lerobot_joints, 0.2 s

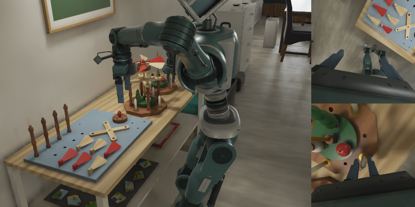R joints 44 94 -93 70 -72 40 37, 230 -709 834, 5 -13 -99, -92 -39 0, 25. L joints -17 127 33 127 -55 77 -131, 329 256 1158, 0 0 -100, 0 -100 0, 110. Torso joints 463. Base. Camera 78 1301 1613, 12 -90 -42, -99 -12 -3
{"right_j1.pos": 44.1, "right_j2.pos": 94.4, "right_j3.pos": -93.2, "right_j4.pos": 70.0, "right_j5.pos": -71.8, "right_j6.pos": 39.8, "right_j7.pos": 37.3, "right_grip.pos": 23, "left_j1.pos": -17.1, "left_j2.pos": 127.2, "left_j3.pos": 32.7, "left_j4.pos": 127.1, "left_j5.pos": -55.1, "left_j6.pos": 77.4, "left_j7.pos": -130.6, "left_grip.pos": 100, "t1.pos": 463.1, "forward.pos": 0.0, "left.pos": 0.0, "turn_left.pos": 0.0}

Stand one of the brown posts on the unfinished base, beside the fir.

{"right_j1.pos": 44.1, "right_j2.pos": 94.7, "right_j3.pos": -93.0, "right_j4.pos": 70.3, "right_j5.pos": -72.0, "right_j6.pos": 40.0, "right_j7.pos": 37.4, "right_grip.pos": 24, "left_j1.pos": -17.1, "left_j2.pos": 127.1, "left_j3.pos": 32.7, "left_j4.pos": 127.1, "left_j5.pos": -55.1, "left_j6.pos": 77.4, "left_j7.pos": -130.6, "left_grip.pos": 100, "t1.pos": 463.2, "forward.pos": 0.1, "left.pos": 0.2, "turn_left.pos": 0.0}
